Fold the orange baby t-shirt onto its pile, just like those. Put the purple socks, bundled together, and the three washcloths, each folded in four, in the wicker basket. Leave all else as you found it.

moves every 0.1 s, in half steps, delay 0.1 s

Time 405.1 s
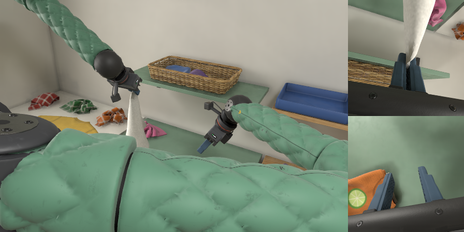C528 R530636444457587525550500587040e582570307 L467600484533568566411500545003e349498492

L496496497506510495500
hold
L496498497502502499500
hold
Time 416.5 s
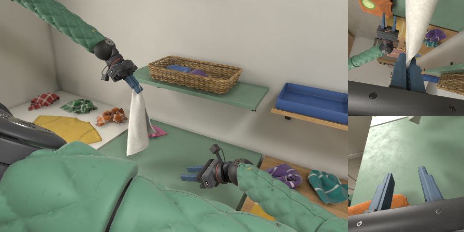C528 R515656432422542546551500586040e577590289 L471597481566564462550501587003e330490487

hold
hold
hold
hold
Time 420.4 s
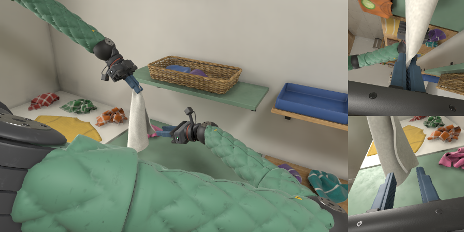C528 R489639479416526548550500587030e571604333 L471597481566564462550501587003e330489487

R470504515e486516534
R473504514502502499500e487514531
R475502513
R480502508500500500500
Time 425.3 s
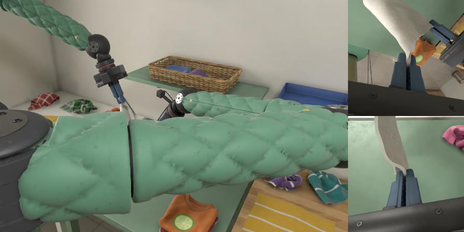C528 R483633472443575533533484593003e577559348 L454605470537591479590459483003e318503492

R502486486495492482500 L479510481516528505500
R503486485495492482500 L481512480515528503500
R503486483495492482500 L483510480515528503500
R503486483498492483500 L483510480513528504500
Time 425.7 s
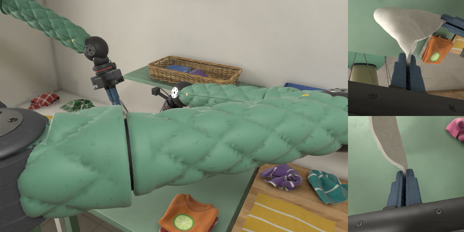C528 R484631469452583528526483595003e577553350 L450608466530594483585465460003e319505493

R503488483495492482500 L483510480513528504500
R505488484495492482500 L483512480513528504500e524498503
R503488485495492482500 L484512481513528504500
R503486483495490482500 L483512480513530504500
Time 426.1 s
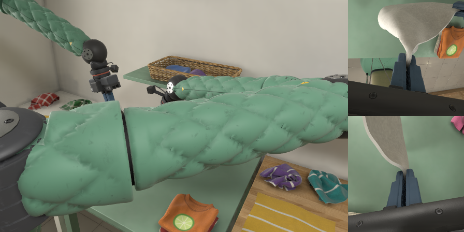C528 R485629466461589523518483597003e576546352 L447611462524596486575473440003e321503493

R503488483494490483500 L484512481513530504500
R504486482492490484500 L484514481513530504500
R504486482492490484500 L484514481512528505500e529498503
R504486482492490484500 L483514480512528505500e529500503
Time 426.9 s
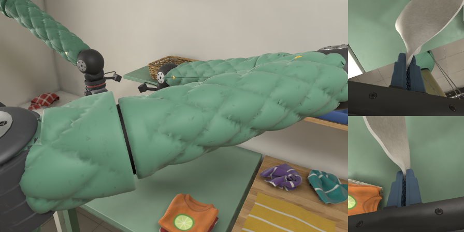C528 R488625459480598509501491600003e573536357 L441618455514599495546490412003e326505494

R504488482491490487500 L486514482510526506500
R504488482491490487500 L489512483509522504500
R504490487493492490500 L491510487506518504500
R503492492495494494500 L493506490504512503500
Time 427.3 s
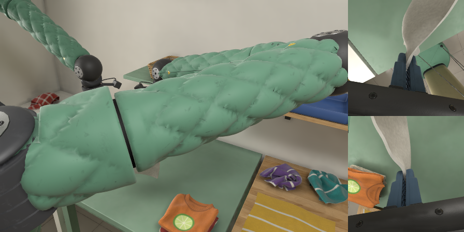C528 R489622456490599501493498600003e570530361 L438622452510600501528498404003e331506495

R500496496 L495502494501506502500
hold
hold
hold
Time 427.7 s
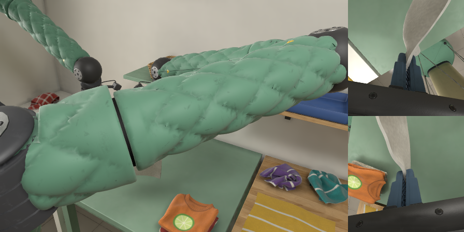C528 R490622455491600499491500600003e570530361 L437622451509600501525498403003e332506495

hold
hold
R498498496 L500498496
hold
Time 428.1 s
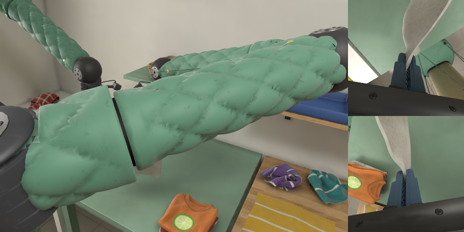C528 R489622455491600500491500600003e570530361 L438622451509600501525498403003e332506495

hold
L499498498
hold
hold
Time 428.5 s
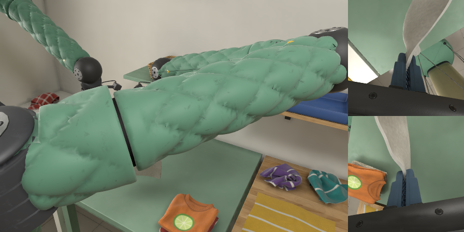C528 R489622455491600500491500600003e570530361 L438622451509600501525498403003e332506495

hold
hold
hold
hold
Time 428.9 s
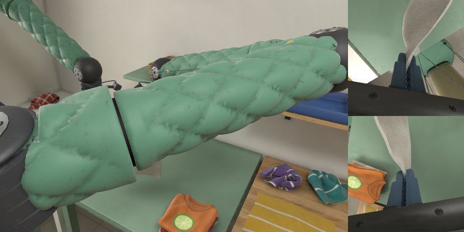C528 R489622455491600500491500600003e570530361 L438622451509600501525498403003e332506495

hold
hold
hold
hold
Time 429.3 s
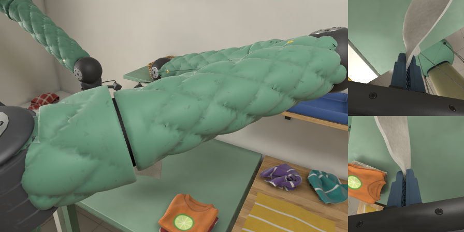C528 R489622455491600500491500600003e570530361 L438622451509600501525498403003e332506495

hold
hold
hold
hold
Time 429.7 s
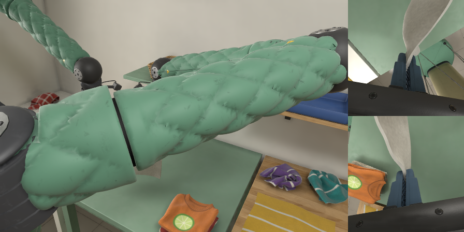C528 R489622455491600500491500600003e570530361 L438622451509600501525498403003e332506495

hold
R499500498 L499502498502502504500
R500504500499500503500 L497508499501502511500
R501510502 L498514501499502516500
R501514502500500504500 L499518503499502521500e555504503
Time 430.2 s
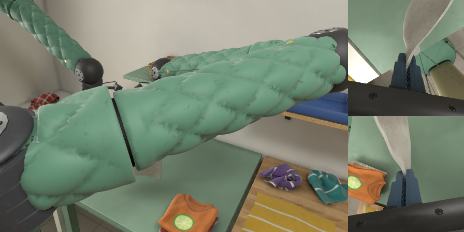C528 R489623455490600499491500600003e570531361 L437623451505600501525499403003e335506495

R500518504499500507500 L497524504499502525500e565508505
R500520509499500507500 L496526506498502526500e564516506
R499520512500500504500 L496528509498504523500e548538514
R497522511500500504500 L493530513499502521500e532560519
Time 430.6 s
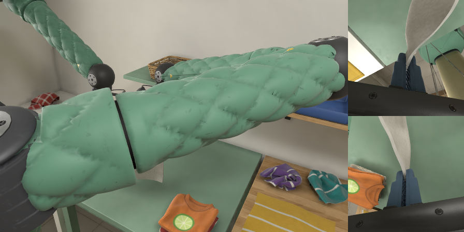C528 R490627457486599499492500600003e571534362 L437629452488599499523502403003e346506495

R496522513 L491530513499502516500e524554517
R497522515499500503500 L494528514498502510500e521536510
R497522515 L495528516
R497524517 L493528517
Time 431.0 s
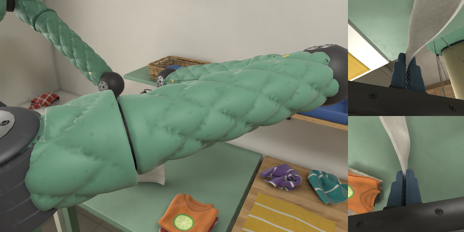C528 R490633460483599498492500600003e570538364 L437635456476597498521503402003e351515498

R498526521 L494526523502500499500e489548514
R498528526 L496526527e482568518
R496528531 L495530530
R492528533 L495530534
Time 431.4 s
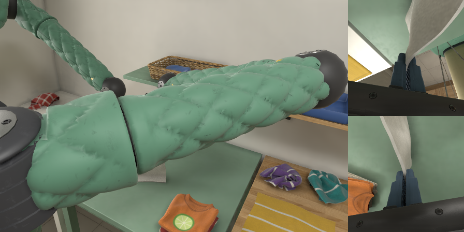C528 R490640466483598498492500600003e568543370 L436643461476597498521504402003e348525501

R494526532 L495526534
R495528530 L496526531
R497526529e478522540 L497526529
R495526530 L497526529
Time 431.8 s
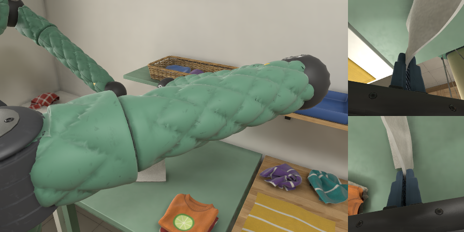C528 R489646473483599498492500600003e565546377 L435649469476597498522504402003e346529502

R495526530 L498526530e495546507
R497528529502500499500 L496526531e484564508
R498526530 L496526531503500501500e490554507
R495524530503500501500 L495524530504500500500
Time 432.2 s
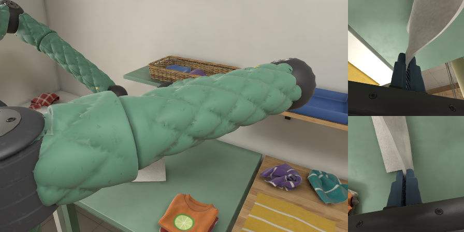C528 R489652479483599499492500600003e562549381 L435654475476597498521504402003e343536503

R497524529 L497524529
R498524528504500500500 L497524529
R498520526 L498522526504502500500
R496518522 L498518523
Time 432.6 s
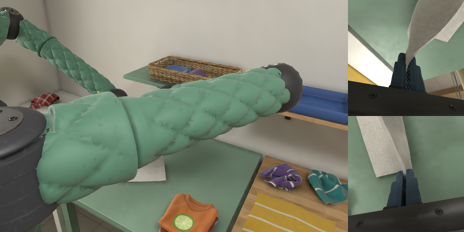C528 R488658487483598501492498600003e558554387 L434661482476597500522506403003e342541504

R497512517502500499500 L497512517
R499508512 L497508513
hold
R499498498
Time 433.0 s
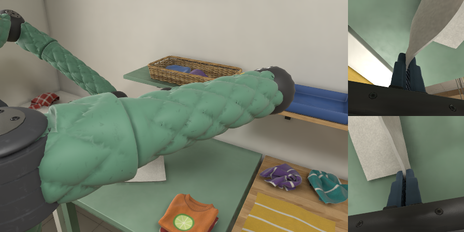C528 R488661490483599501492497600003e557556389 L434664486476597502521507402003e342542504

hold
hold
R499498498
hold
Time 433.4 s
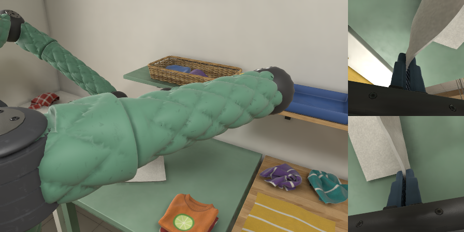C528 R488661490483599502492497600003e557556389 L434664486476597502521507402003e342542504

hold
L502498499
hold
hold
hold
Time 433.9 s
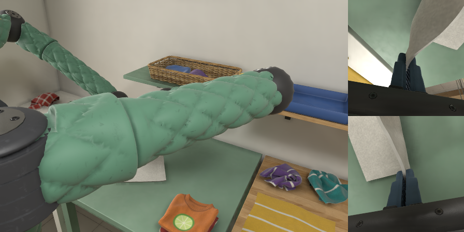C528 R487662490483599501492497600003e557556389 L434664486476597502521507402003e342542504

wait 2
R502498495503500501500 L501498493503500501500
R503498489507500501500 L501498488507500501500
R507500483510500502500 L503498480510500502500
R510502479513500503500 L505498475512502501500
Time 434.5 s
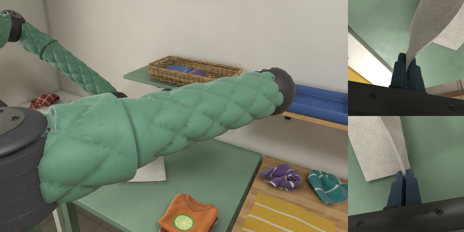C528 R488662489483598505492494600003e559556386 L434664485476597505521510403003e344542504

R508504476514502502500 L507502470514502502500
R510506475517502503500 L509504469517502503500
R507508474517500503500e519512470 L509506469517502503500
R509510473517500503500 L507506470516502501500
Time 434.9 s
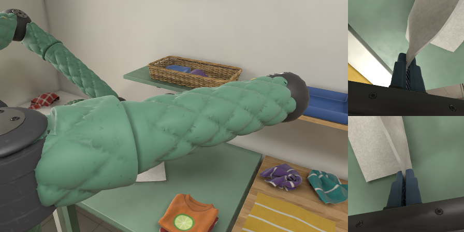C528 R490663485481597515493483598003e564557378 L436665479474595515520520404003e352541503

R507510474516502501500 L505508470516502501500e538524499
R506512472516502501500 L503510471517502503500e528542502
R502516472517502503500 L504514473517502503500e536542500
R504518473517502503500 L504516473516502501500
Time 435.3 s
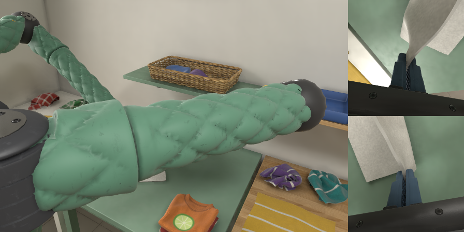C528 R492666479480594527494471596003e568559370 L437668473473593527518532407003e358546503

R505518475516502501500 L504518473516502501500
R504520473516502501500 L504520473516502501500
R502520474516502501500 L503518476515502503500
R502522474514500502500 L503518476514502502500
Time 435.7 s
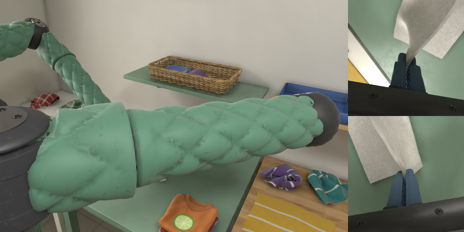C528 R493671474480590538496460592003e572564361 L439672468473589538516543411003e369550502

R502522477514500502500 L502518479514502502500
R500520478514502502500e501526488 L501520479513502500500e526546494
R501522479512502501500e505538475 L501520479512502501500e513562498
R502522481512500501500e504548469 L499524480512500501500e518560495
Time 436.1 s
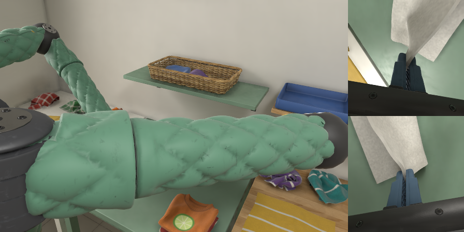C528 R494676469479586547497451587003e574571354 L440677463473584546515551415003e374558500

R500524478512500501500e504544469 L502522481512500501500
R501524479512502501500 L502522481512502501500
R500524482510502502500 L501522479510502502500
R500520487509500500500 L499518485507502501500
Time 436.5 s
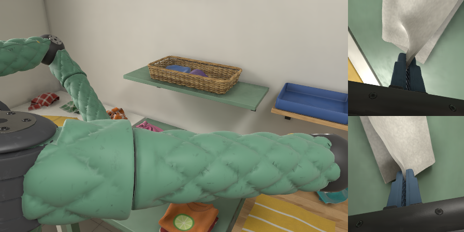C528 R494682465479582554498445583003e575580346 L440682459473580553513558420003e381565498

R499514489506500499500 L499514489504500500500
R496510493504500500500 L497510495504500500500
R496504497 L498504496
hold
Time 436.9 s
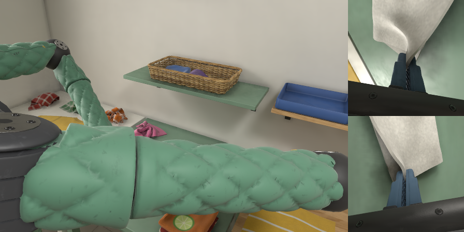C528 R495685463479579557498441581003e575584343 L441685458472578556513561422003e384567497

hold
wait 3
L496498500
hold
L496498500
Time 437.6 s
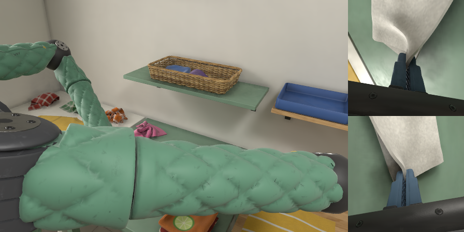C528 R495685463479579557498441581003e575584343 L441685457472578556513561422003e384567497

hold
hold
R497496499500500500519 L497498499500500500519
hold
hold
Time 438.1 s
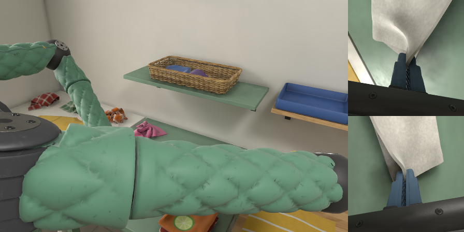C528 R495685463478579557499441581003e575584343 L440686457472578556513561422008e384567497

hold
hold
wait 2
R499492494 L500492496
R501486488 L502486490
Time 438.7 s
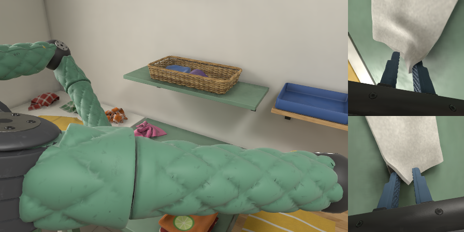C528 R495685463478579557499441581022e576584342 L441685457472578556513561422022e384567497

R503478483 L505478484
R504472478 L508472480
R504468478 L509468478
R503466480500502500503e507474492 L507464478
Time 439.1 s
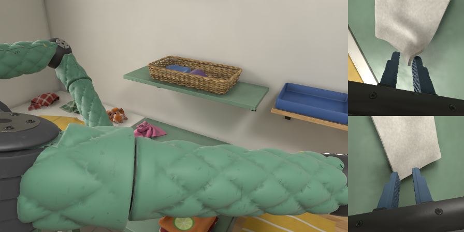C528 R496680459479579557499441581022e577581338 L442680453472578556513561422022e386565497

R503464483495506503500e506470499 L506462481498498496500
R503462487491512505505 L505462484495494491504
R501462488488518506500 L503464485494492488500
R502464490484524508505 L505464484493490486506
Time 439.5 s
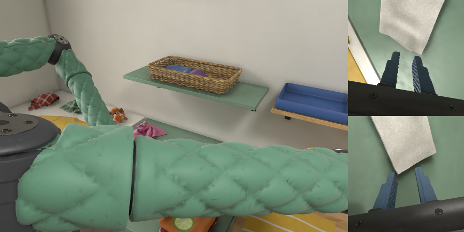C528 R498672456481582554507446584030e579576335 L444672450475581553519558421024e384561498

R502466490480528510500 L503464485492488484500
R502468490480530510505 L503466489490488485500
R498474492482528509500e498484519 L502468490490488485500
R497478495484528508503 L501470493490486485503
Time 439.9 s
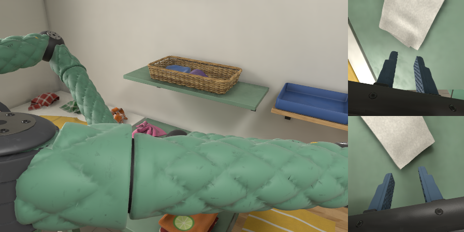C528 R498667454485587547527458586040e579573336 L445666447479586546530551419028e379560499

R495482496484526508500 L498474496491486487500
R493486495486526507503 L496474500494488488500
R491488496488526506500 L492474502494488488500
R489490497487524505503 L490474503492488488500
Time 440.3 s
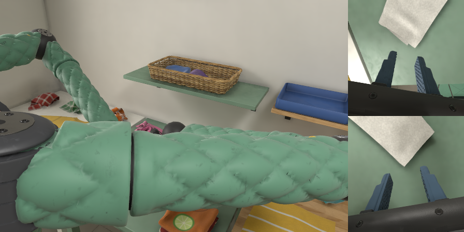C528 R498664454488591541546469583046e579572338 L445661447484590539543542420031e371558501

R486488498487524505500 L487476505492488488500
R482488500488526506503 L484478508493488490503
R483490502488526506500e490500534 L480478510493488490500
R481490503488526504503 L479476511492488488500
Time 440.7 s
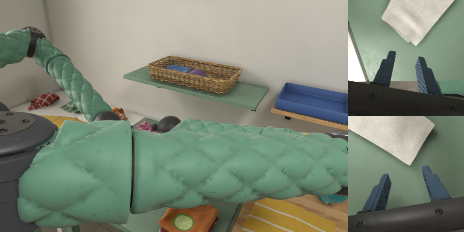C528 R495662454491594533564481574052e577572344 L442656449488594532554533423034e357557504

R479490504490526503500 L475476513492486488500
R476492506488526504503 L473480514493486490500
R474492506488526504500 L470480515493486490500
R472492507488526504503 L468480516493486490500
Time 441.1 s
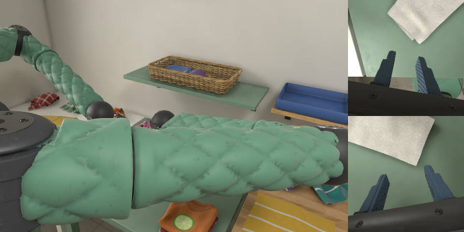C528 R490660455494596526578488562058e575573351 L437651452493597525564524427034e343556504

R471492508490526503500 L465480520493486490500
R470492511490526503500e482506548 L464480521491486491500
R468492512490528503500e480508548 L460482523492486493500
R466492513490528503505e478508549 L456482525494486492500
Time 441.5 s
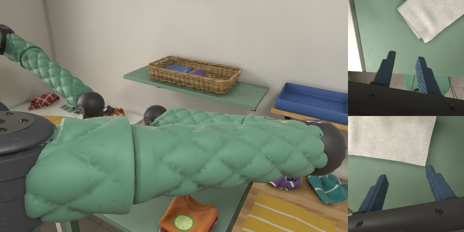C528 R484659457496598520589494545061e572574359 L430648457497598519573515433034e326555503

R463494512492528502500 L456484527493484490500
R464494514492526502500 L454486528491484491500
R461496516492526502500 L451486527492486493500
R461496516491528500503 L450486530493486495500
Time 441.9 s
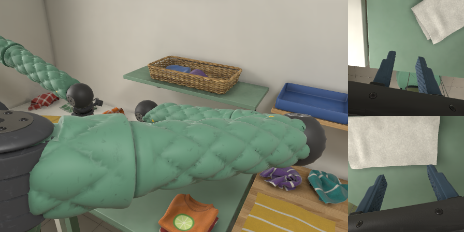C528 R477659461498599514596498527066e567576369 L420645463501599513580507441034e306555499

R464498514491526500500 L454490528493486495500
R468496512494520501500 L461492525495488494500
R475498508496516502500 L471494517495490496500
R485498506498512501500 L480494513497494499500
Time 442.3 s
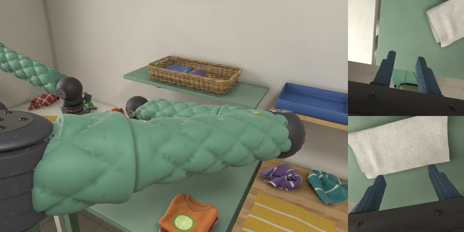C528 R469658464499600509599500511069e562578376 L411644469505600508586500448034e291555494

R494498501 L489496505
L497496499500498500500
R501498497500500500500
L501498497500500500500
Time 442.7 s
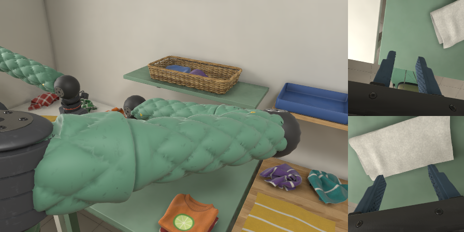C528 R469659465499600509600500508069e562579378 L409643470505600508587500450034e289555493

hold
hold
L503496496
R503496496
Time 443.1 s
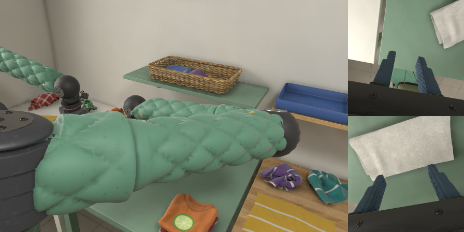C528 R468659465499600509600500508069e562579378 L409643470505600508586500450034e289555493

hold
hold
hold
R499508498
R499518498e490508512
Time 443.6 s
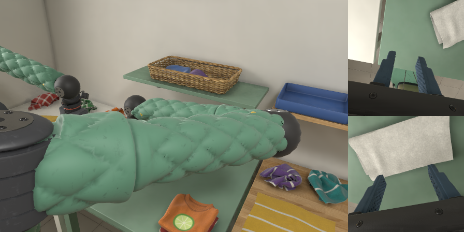C528 R469658465499600509600500508069e562578378 L410643470504600508586500450034e289555493

R498530501498500501500
R497540504
R497552504498502501500
R498556505497502499503
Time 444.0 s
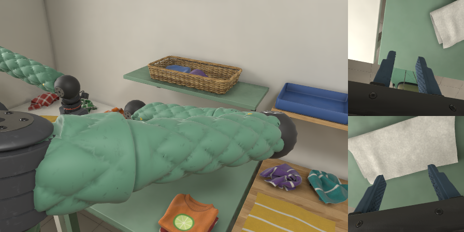C528 R468665465499600508600500508069e560581379 L410643470505600508586500450034e289555493

R498562505
R497560504
R497554504500500500500
R497546504e481524516
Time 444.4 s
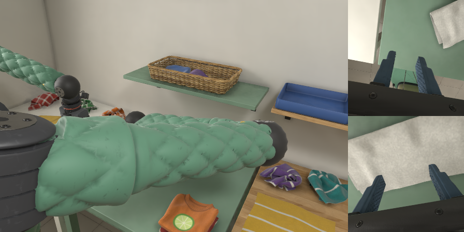C528 R468680467499600506600500507072e556590381 L410643470505600508586500450034e289555493

R498536501498502501500e483518515
R500522500e488516508
R500510500500500500500
hold
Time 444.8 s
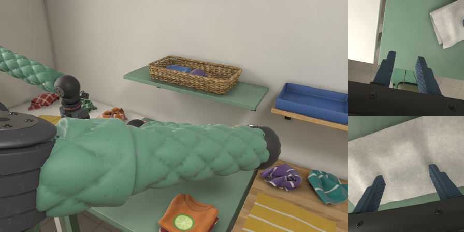C528 R467687468499600505600500506072e555593382 L410643470505600508586500450034e289555493

hold
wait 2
R501500497
R501502497
R501504497
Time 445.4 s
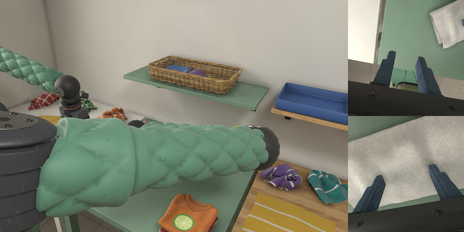C528 R467688468499600505600500507072e554593382 L410643470505600508586500450034e289555493

R501504497
R501504497
R501504497
hold
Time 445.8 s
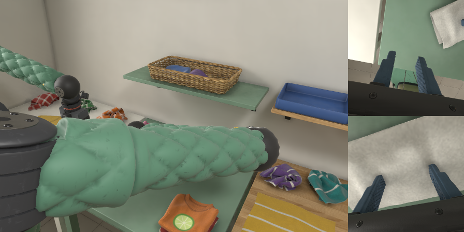C528 R467689468499600505600500507072e554593382 L410643470505600508586500450034e289555493

R501502497
hold
R501502497
R501504497
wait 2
R501502497500500500490
R501502497500500500490
